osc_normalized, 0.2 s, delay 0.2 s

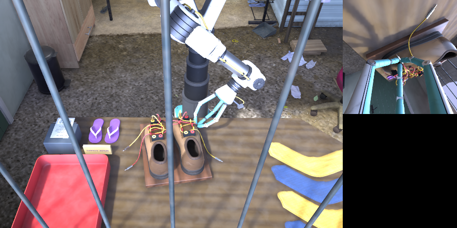R 461 -88 877, 22 -68 -70, 59 -48 65, 8, tips 0 -9 199, 8 4 199, -11 6 199. Base. Camera 1298 -304 1835, -69 8 -72, 14 99 -2

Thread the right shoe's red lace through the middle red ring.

[0.000, 0.000, 0.000, 0.000, 0.000, 0.000, 1.00, 0.000, 0.015, 0.001, 0.002, 0.003, 0.002, 0.009, -0.002, 0.000, 0.000, 0.000, 0.000]
